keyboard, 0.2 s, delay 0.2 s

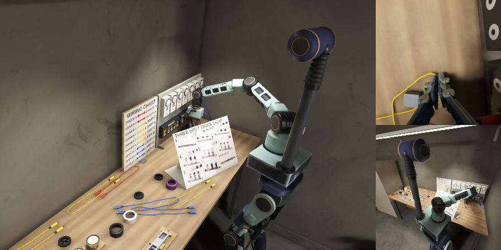R 132 998 1743, -3 100 -5, -91 -1 41, 3. Base. Camera 1036, 5 48 88, 99 -10 0

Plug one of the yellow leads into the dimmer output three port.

> d2 r38 s2 x3
